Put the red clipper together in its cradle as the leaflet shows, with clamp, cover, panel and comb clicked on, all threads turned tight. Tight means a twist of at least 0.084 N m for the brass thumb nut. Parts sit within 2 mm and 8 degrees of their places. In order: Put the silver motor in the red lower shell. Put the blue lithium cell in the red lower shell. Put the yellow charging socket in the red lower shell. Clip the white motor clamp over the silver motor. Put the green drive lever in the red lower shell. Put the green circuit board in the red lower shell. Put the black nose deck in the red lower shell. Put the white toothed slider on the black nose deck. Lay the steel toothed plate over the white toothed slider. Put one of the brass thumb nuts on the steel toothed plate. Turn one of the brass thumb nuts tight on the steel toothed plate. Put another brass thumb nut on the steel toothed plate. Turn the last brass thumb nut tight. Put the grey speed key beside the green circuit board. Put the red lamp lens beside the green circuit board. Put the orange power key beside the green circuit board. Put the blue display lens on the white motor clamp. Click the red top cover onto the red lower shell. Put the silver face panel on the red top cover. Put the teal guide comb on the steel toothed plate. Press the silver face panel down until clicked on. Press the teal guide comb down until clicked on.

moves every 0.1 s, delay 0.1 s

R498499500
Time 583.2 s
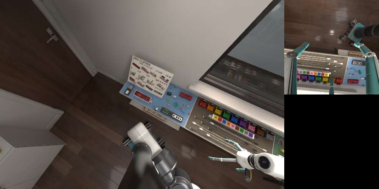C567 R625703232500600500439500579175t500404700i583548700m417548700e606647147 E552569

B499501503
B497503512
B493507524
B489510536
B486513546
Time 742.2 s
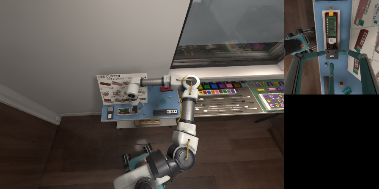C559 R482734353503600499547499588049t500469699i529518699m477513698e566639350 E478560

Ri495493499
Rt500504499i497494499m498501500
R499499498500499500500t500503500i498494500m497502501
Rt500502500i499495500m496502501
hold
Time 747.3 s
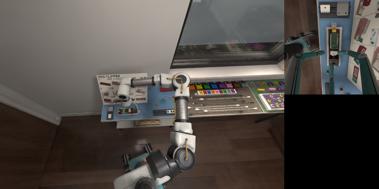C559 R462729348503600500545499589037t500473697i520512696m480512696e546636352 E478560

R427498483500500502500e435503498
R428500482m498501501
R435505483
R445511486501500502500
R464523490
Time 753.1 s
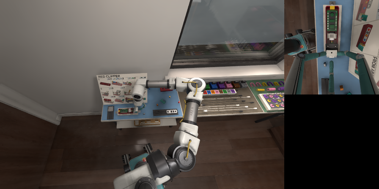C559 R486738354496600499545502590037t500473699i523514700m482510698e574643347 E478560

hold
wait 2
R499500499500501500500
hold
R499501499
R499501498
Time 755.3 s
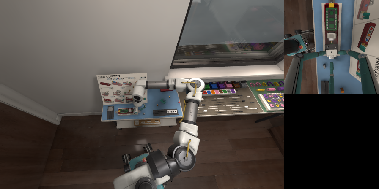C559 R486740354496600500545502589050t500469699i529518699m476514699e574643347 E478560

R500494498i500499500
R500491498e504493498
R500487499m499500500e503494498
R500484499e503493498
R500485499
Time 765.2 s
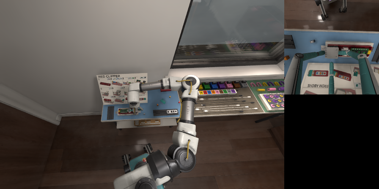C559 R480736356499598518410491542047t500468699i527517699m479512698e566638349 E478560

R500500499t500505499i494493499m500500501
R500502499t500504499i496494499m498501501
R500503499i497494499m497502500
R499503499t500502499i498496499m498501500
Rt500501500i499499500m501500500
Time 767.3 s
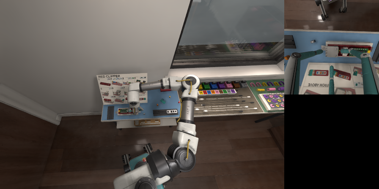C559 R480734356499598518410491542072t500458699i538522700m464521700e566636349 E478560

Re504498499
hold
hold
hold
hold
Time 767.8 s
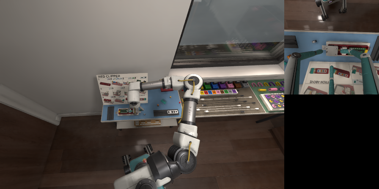C559 R481730353499598518410491542072t500458699i537521700m464521700e567633347 E478560

R512493503499503500500t500505500i495497500m505497500e515496495
R525489508499506501500t500511500i490494500m510494500e531496489
R542490516498511502500t500512500i489494500m510494500e547501483
R554495521497515502500t500512500i489494500m510494500e558508478
R561498526496518502500t500512500i489494500m511494500e559511474
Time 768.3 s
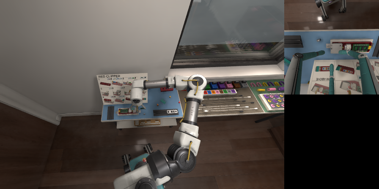C559 R490729359499599516414491550050t500469699i527516700m473516700e580635344 E478560

R564498527496519502500t500512500i489494500m511494500
R564498527496520502500t500505499i494496498m506496498
R564499526496520502500t500518494i477486491m523486491
R564499527496520501500t500501500i498499500m501499500
R564499527497520501500t500513496i484491494m516491494
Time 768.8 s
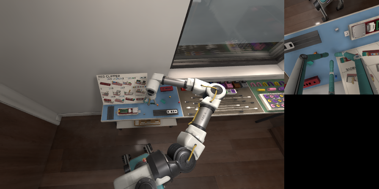C559 R517729370499599510432492573005t500489696i507504695m494504695e602641331 E478560

R564499527497520500500t500493504i509506505m491506505e532512473
R563499527497519500500m494504503e528510475
R563498527496519500500t500492503e522508478
R563499527496519500500i503502501e518508481
R560502526497520500500e514507485
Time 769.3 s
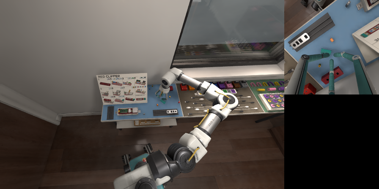C559 R542730381499600505453495588019t500484700i514508700m487508699e611645322 E478560

R554509522497519500500
R538523515498517500500
R522534508498513499500
R509528504499508499500
R502515501
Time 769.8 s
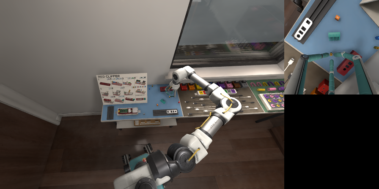C559 R563738390500600500479500598020t500483699i514508700m486508700e614649319 E478560

hold
hold
hold
hold
hold
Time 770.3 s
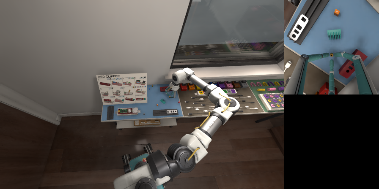C559 R563740390500600500481500598020t500483699i514508700m486508700e614649319 E478560

hold
R498497499
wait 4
R500505499
R500512499
R501515499
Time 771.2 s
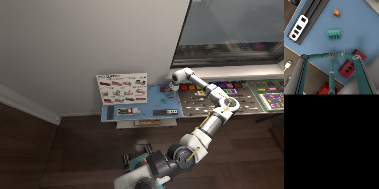C559 R563741390500600500481500598020t500483699i514508700m486508700e614649319 E478560

R500513498
hold
R500502498
hold
hold
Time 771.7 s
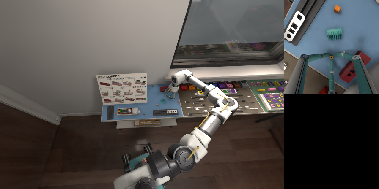C559 R563746390500600500481500598020t500483699i514508700m486508700e613650319 E478560

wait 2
Rt500505500i495497500m504497500
hold
Rt500505500i495497500m504497500
Rt500505500i495497500m505498500
Rt500501500i498498499m502499499
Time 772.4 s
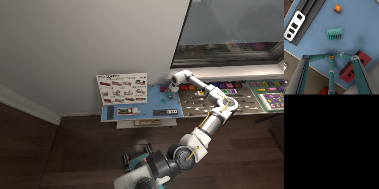C559 R563746390500600500481500598011t500488700i510506700m489506700e613650319 E478560

Rt500505498i492496497m507496497
R499498499i492495496m508495496
R499496499i492496497m507496497
R499493499
R499490499
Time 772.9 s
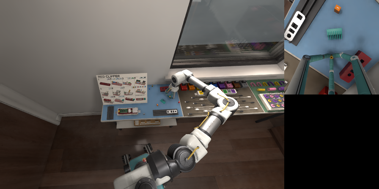C559 R563745390500600500481500598009t500489699i509505700m490505699e613650319 E478560

R499488499
R499487499i493497497
R499488498
R500492498
hold
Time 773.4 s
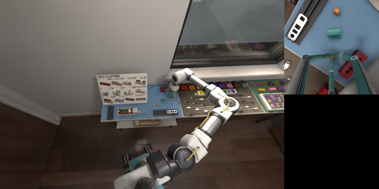C559 R563741390500600500481500598009t500489699i509505699m490505699e614649319 E478560

hold
hold
R499503499
R499508499
R499511499
R499510498
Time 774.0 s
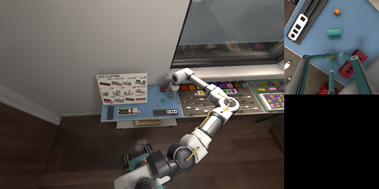C559 R563743390500600500481500598009t500489699i509505699m490505699e614650319 E478560

R500507498
R500504498t500503499i495498498m505497498
R500502499t500501499i498499499m502499499
Rt500499500i501500500m499500500
Rt500499500i501501500m499501500
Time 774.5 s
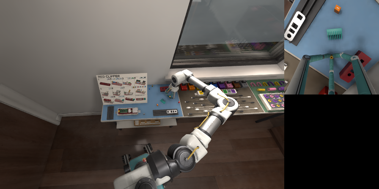C559 R563746390500600500481500598010t500489699i509505699m490505699e613650319 E478560

Rt500498500i502501500m498501500
Rt500497500i502501500m498501500
Ri502501500m498501500
Ri502501500
hold
R499499498
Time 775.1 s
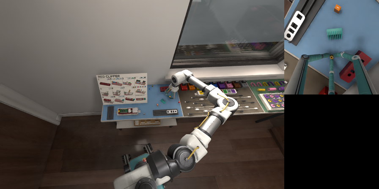C559 R563746390500600500481500598017t500485699i513507700m487507700e613650319 E478560

R499500499
hold
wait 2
Rt500502500i497498500m503499500
Rt500504500i495497500m505498500
hold
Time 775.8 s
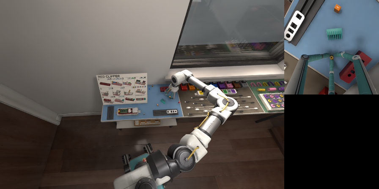C559 R563746390500600500481500598015t500486699i512507700m488507700e613650320 E478560

Rt500504500i495497500m504497500
Rt500501500i497498499m503498499
Rt500505498i492496496m508495496
hold
R500497498i493497497m507496497
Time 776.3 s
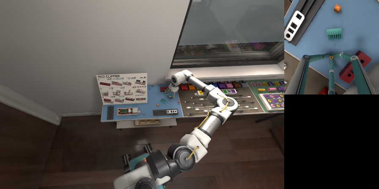C559 R563746390500600500481500598009t500488699i509505699m491505699e613650320 E478560

R499495498
R499491498
R499489499
R500487499e501495499
R500487499
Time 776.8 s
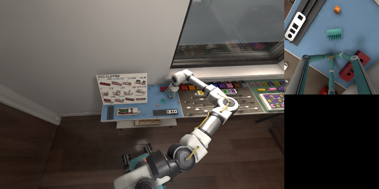C559 R563744390500600500481500598009t500489699i509505699m490505699e614650319 E478560

hold
R499495498
hold
hold
R498477498500495500500
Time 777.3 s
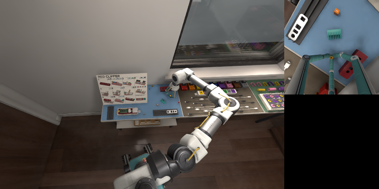C559 R563741390500600500481500598009t500489699i509505699m490505699e614649319 E478560

R494458496500490500500
R480454491500486500500
R464465485500483500500
R448480479500481499500
R437490475500481500500
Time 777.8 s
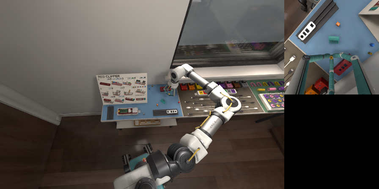C559 R555728387500600500465500594009t500489699i509505699m490505699e613646319 E478560

R432496472500481500500
R431498471499481500500
R431499471499480500500
R431499471500480500500
R431499471500481501500
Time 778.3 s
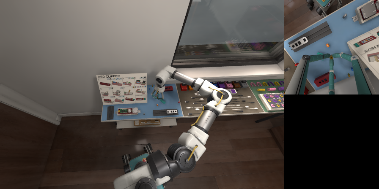C559 R524727375501600500437501577009t500489699i509505699m490505699e600643332 E478560

R431499471500481501500
R431499471499481501500e452481528
R431499471499481501500e447480527
R431498472500481501500e445483524
R433500472500482501500e444494522
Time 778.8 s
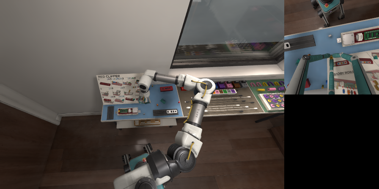C559 R494727363500600499417501556009t500489699i509505699m490505699e579636344 E478560

R441503476500484500500e449499518
R452506480500487501500e459502513
R470513487500491501500
R486517493
R496515496
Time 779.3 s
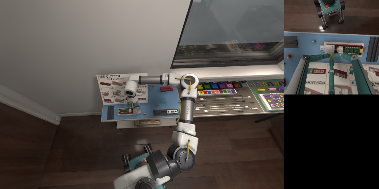C559 R477731356500600499409501541009t500489699i509505699m490505699e563637350 E478560

hold
Ri494498498m508497497
hold
hold
hold
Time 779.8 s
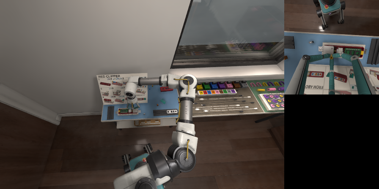C559 R476733356500600499409500541009t500489699i509505699m491506699e562638350 E478560

hold
R499499498
R499500498
R499502498
R500502499
R500502500
R500502500
R499502499i493499498m507495497
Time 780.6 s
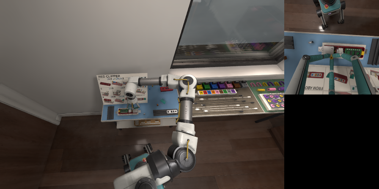C559 R476734356500600499409500541009t500489699i509505699m491506699e562639350 E478560

hold
hold
hold
R500500499t500505498i492497497m510495496
R500501499500504500500t500509497i488494495m515492494
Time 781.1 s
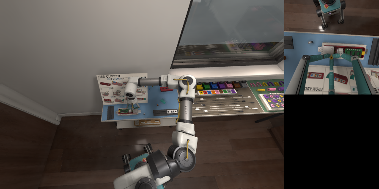C559 R476735356500600499409500541009t500489699i508505699m490505699e562639350 E478560

R500501499500523500500i487494495
R499500498500545500500e502497499
R499499498500561500500
R499499498500568500500
R500499499500570500500e502495499
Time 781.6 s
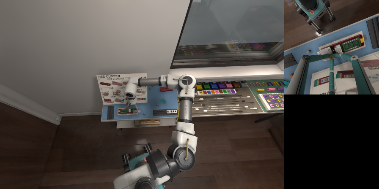C559 R476736357499600499441500581008t500490698i508504699m491506699e561639351 E478560

R500499499500570500500
R500499499500570500500
R500499498500570500500e500494499
R500499498500570500500
R499499498500570500500i486496495m515490493
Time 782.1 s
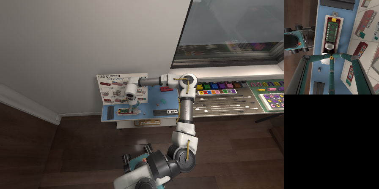C559 R477735356499600500549500587008t500490698i508504699m491506699e561634349 E478560

R499499498500570500500
R499499498500570500500m514490494e497494500
R499499498500570500500
R499499498500570500500
R499499499500570500500
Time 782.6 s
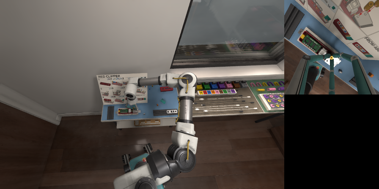C559 R476736356500600501600500502008t500490698i509505699m491506699e560633350 E478560

R499499499500570500500e495492498
R499499499500570500500
R499499498500570500500
R499498498500570500500e496491499
R498499498500570500500
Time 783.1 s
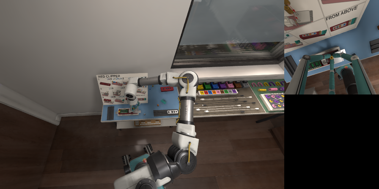C559 R477734354500600501561500421008t500490698i509505699m492506699e559627347 E478560

R498499499500570500500i485497495m514489494e500502501
R499500499500570500500
R499499500500570500500
R499499499500570500500i487493495m511490494
R499499499500570500500e502502500
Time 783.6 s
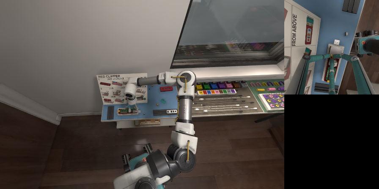C559 R476736356501600500453500412007t500489699i507507699m493506699e557628349 E478560

R499499499500570500500e504506501
R500499499500570500500
R500499499500566500500
R500499499500547500500t500510497i488492495m510491495
hold
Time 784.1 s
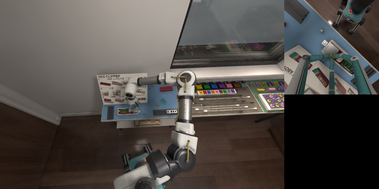C559 R476737357500600499401500488007t500489699i507506699m492505699e557628349 E478560

hold
R500499499500502500500i489491495m511490495
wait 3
Rt500505499i495496498m505495498
Rt500501500i500500501m501500500
Rt500499500i501500500m499500500
Rt500498500i501501500m499501500
Ri501501499m499500499
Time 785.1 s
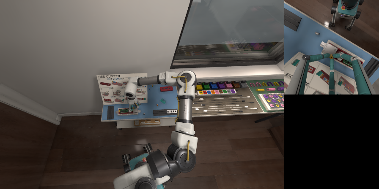C559 R476737357500600499400500495012t500486699i509507700m491506699e558628349 E478560

hold
R499497498500489500500m499500500
R499495498500468500500t500501499
R499493499500449500500e503503500
R500493499500439500500t500501500i501500500
R499494499500435500500t500501500
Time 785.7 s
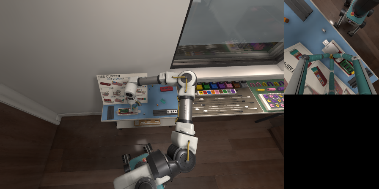C559 R477734356500600499414500449013t500487699i510507699m490506699e558628349 E478560

R499496498500434500500m499500500
R500498498501434500500t500499500i502500500e503507501
R499499499501434500500m498501500
R500499499500434500500
R500499499500434500500i501500500
